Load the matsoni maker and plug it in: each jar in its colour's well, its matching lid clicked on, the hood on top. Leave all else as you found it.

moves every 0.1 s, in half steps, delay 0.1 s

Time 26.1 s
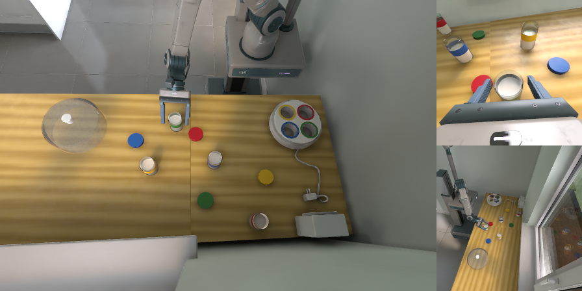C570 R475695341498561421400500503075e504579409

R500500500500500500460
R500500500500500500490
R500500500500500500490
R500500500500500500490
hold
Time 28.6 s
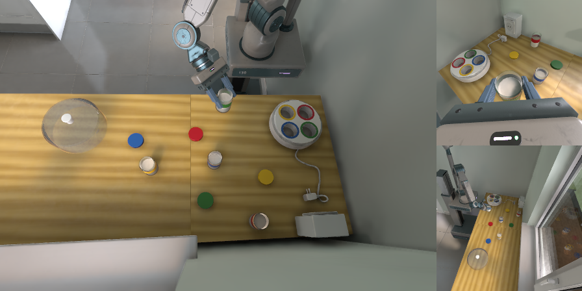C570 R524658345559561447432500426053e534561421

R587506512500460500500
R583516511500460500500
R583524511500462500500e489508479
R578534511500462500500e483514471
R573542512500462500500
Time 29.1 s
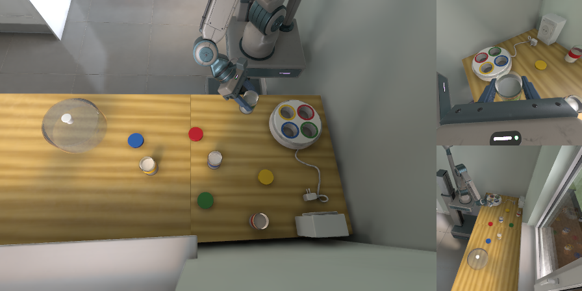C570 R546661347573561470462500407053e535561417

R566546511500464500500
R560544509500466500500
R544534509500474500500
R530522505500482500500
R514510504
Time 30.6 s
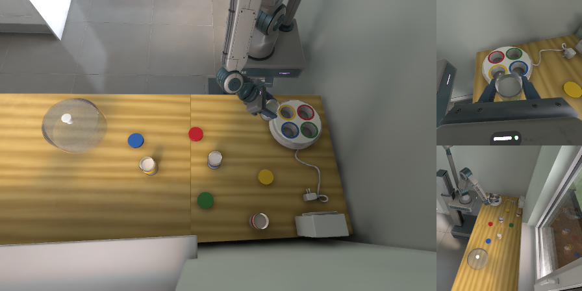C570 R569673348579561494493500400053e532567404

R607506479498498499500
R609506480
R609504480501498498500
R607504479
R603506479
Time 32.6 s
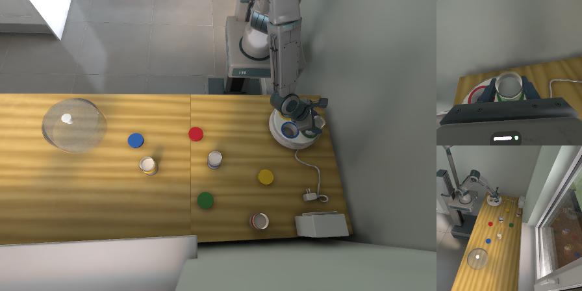C570 R612682340579561496496500400053e540575385

R500522500
R498524499
R498524499
R498522499
R497520501
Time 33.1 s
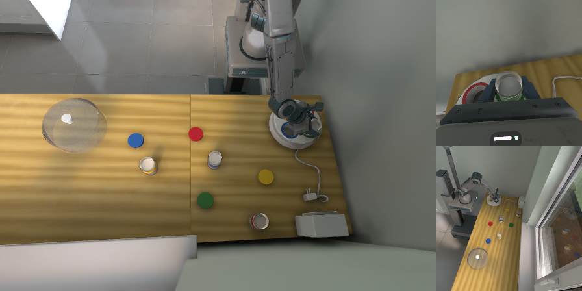C570 R612688340580560497496500400053e538579381

R497512501
hold
hold
R500500500500500500500
hold
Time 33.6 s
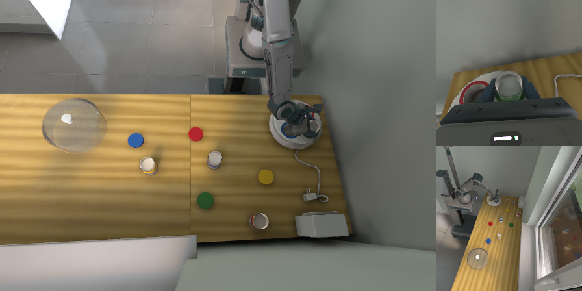C570 R612690340580560497496500400053e538580379

hold
hold
R500500500500500500512
hold
hold
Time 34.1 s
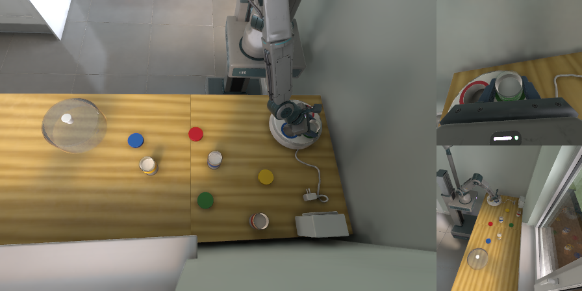C570 R612690340580560497496500400053e538580379

hold
hold
hold
hold
hold
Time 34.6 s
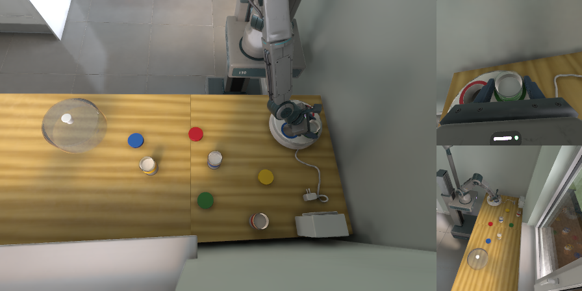C570 R612690340580560497496500400065e538580379

R498472499
R493442493499504502500
R481420474499510502500
R467414451500518500500
R455416432501522498500
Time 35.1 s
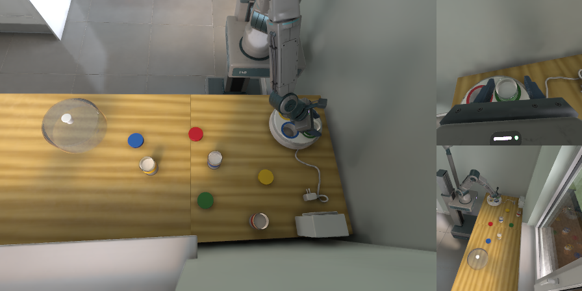C570 R609678336579561493491500400065e541573387

R449422426499524497500
R441436416499526497500
R436454409499528497500
R432474404499528497500
R432488401498526499500
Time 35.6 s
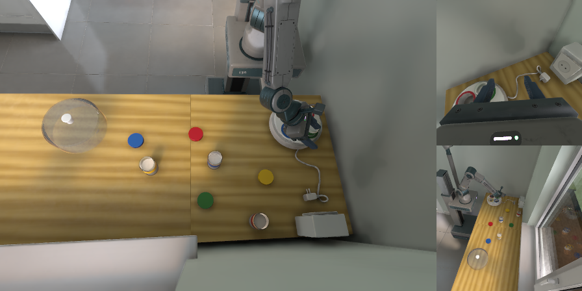C570 R593662313576559473466500406065e541569394

R430496400498526499500
R430498400498526499500
R429500402498526499500
R429504402498526499500
R431514403499526497500
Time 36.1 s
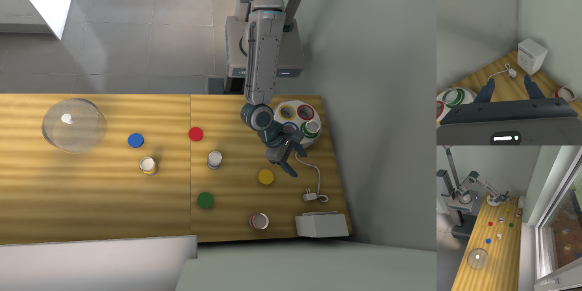C570 R576661290569558458448499415065e536574387

R432528404499528497500
R434546410498528499500
R439558415498526499500
R444562423498524499500
R450562429498524499500
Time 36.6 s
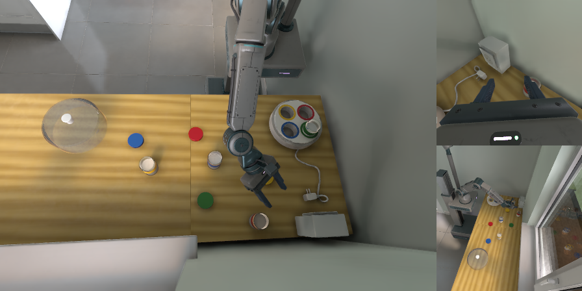C570 R559671267559557443430500429065e531587375

R460548447498520499500
R473534464498514499500
R487516483
hold
hold
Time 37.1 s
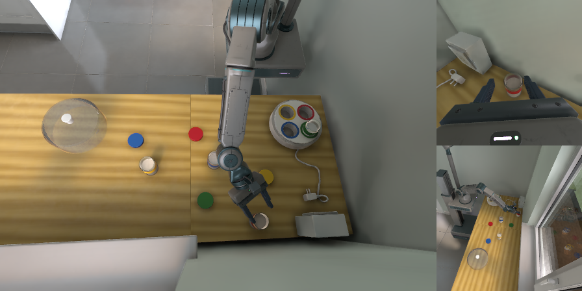C570 R551680257552556435422500438065e528598367

hold
hold
hold
hold
R500518488500500500515
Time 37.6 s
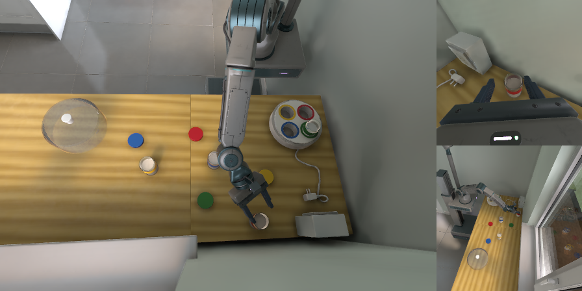C570 R551680257551556435422500438065e528598367

R499536478
R504546474
R509540477
R513534480
R513532482
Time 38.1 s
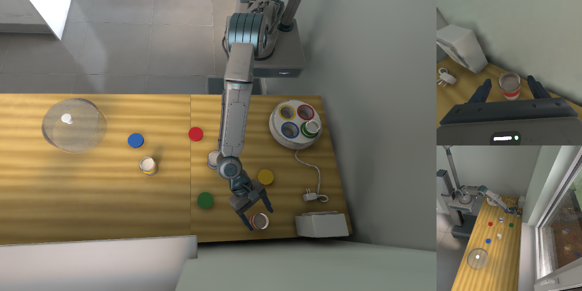C570 R552689252552556435422500438080e528605362

R510528487
R509522489
hold
hold
hold
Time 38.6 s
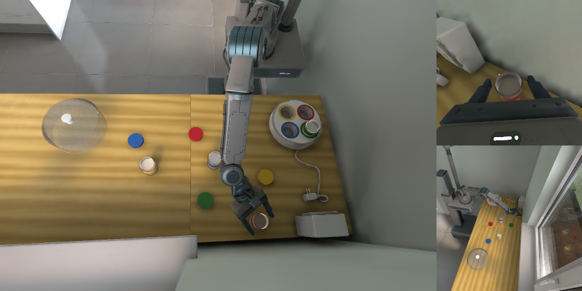C570 R554695249551556435422500438080e528611359

hold
R500502500500500500460
R500500500500500500460
R500500500500500500460
R500500500500500500490
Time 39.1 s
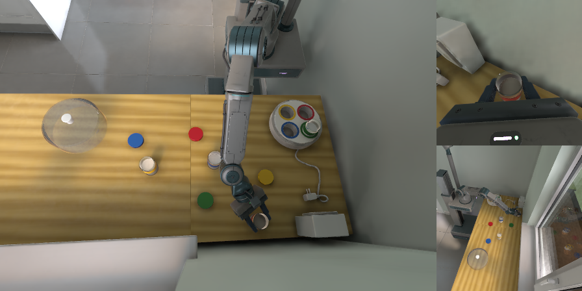C570 R554695249551556435422500438052e528611359

R502500501500500500490
R502500501500500500490
hold
hold
hold
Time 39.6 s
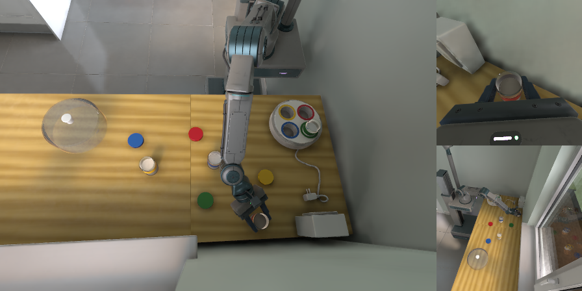C570 R554695249551556435422500438052e528611359

hold
R486482515
R473464533
R461440551
R463430564500496500500
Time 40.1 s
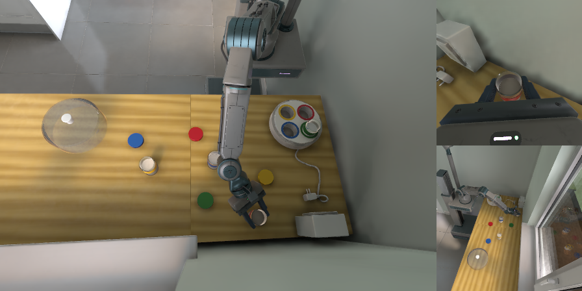C570 R551690253551556435422500438052e527607362

R483420569500490500500
R511418573500484500500
R537420573500480500500
R548424574500478500500
R554434580500478500500
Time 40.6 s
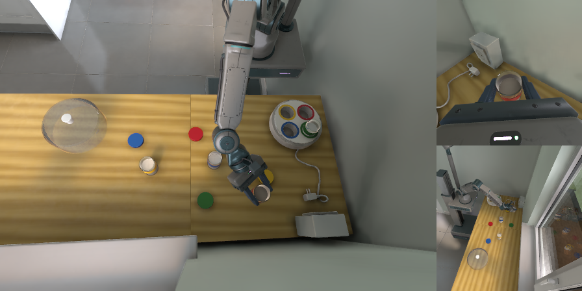C570 R552671271558556441429500430052e526588376

R557448587500476500500
R561466592500476500500
R563480596500476500500
R567490598500478500500
R565496599500478500500
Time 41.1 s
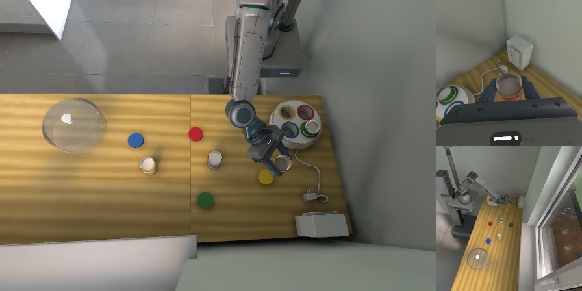C570 R569661296569556455445499416052e533573391

R564500598501478498500e512472541
R562500597501476498500
R564500598500476500500
R564500598500478500500
R564500598500478500500
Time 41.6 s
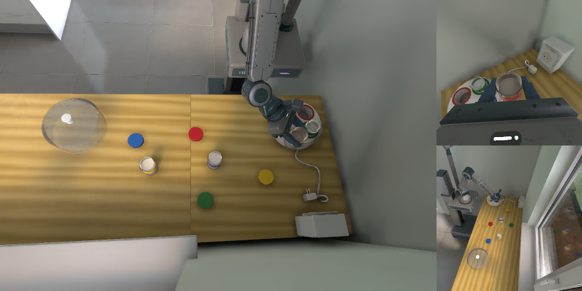C570 R584661319576556468461499408052e537567400

R562500597500478500500
R562508597500478500500
R562516597500478500500
R559532591501478498500
R555546586501478498500
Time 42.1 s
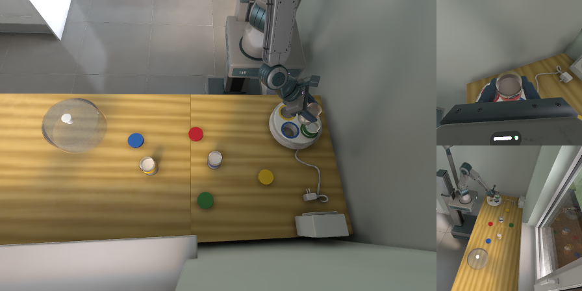C570 R602664346581556484481499402052e545562408

R547556576500478500500
R540558565500482500500
R526552542500488500500
R512540519
R501522506
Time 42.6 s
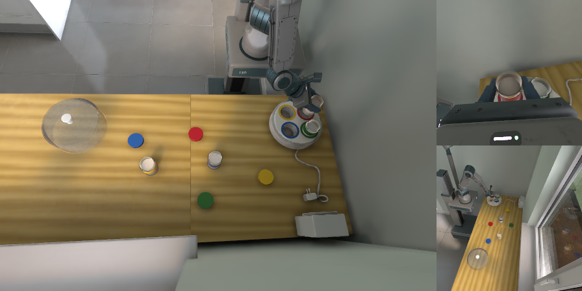C570 R610677359583556495494499400052e543566400

hold
hold
hold
hold
hold
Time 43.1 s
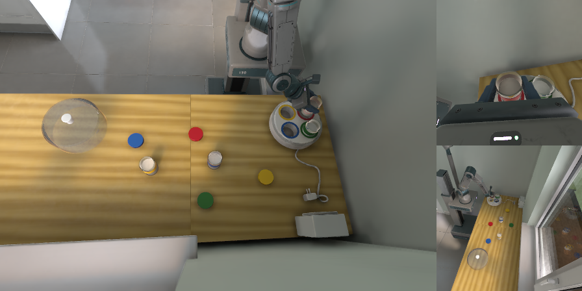C570 R610679360583556495494500400052e542567397

hold
R500510500
R502520501e483516478
R500524500
R500522500
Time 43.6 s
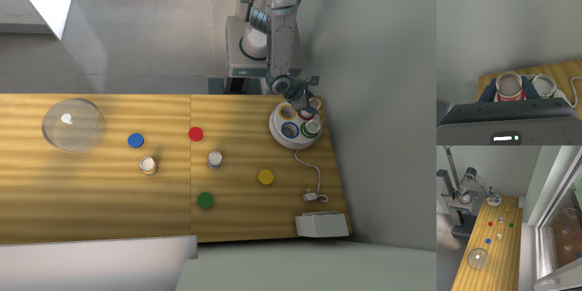C570 R611682360583556495494500400052e539570393

R500522500
R500524500
R498524499
R500522500
R500522500
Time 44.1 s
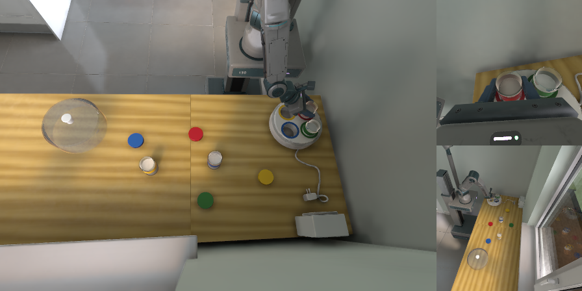C570 R611687360583556495494500400052e537574388

R500520500
R497514501
hold
hold
R501500498500500500500
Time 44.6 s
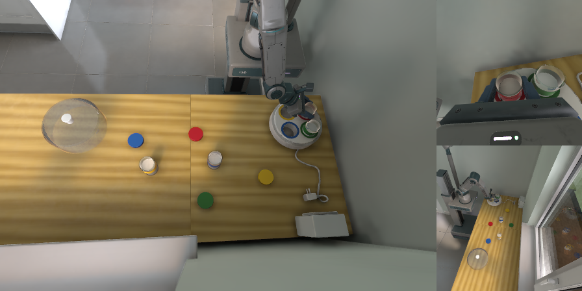C570 R611689360583555495495500400052e535576385

hold
hold
hold
R500500500
hold
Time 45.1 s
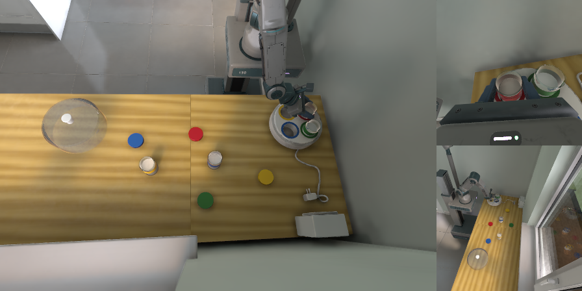C570 R611689360583555495495500400052e536576386

hold
hold
hold
R500500500500500500512
hold
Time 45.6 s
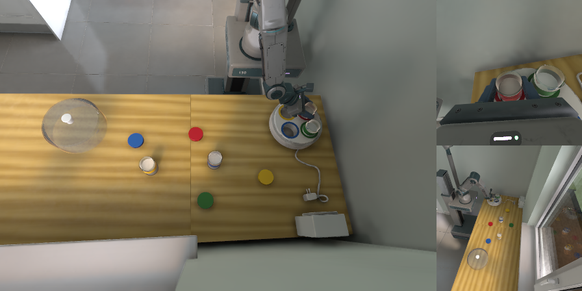C570 R611689360583555495495500400052e536576386

hold
hold
hold
hold
R497480501501500503500
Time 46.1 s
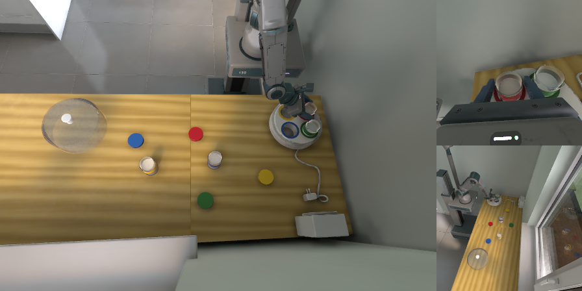C570 R611689360583555495495500400064e536576386

R491458499501502503500
R474434489499510502500
R454422476500520500500
R436418467500526500500
R427426462502530501500
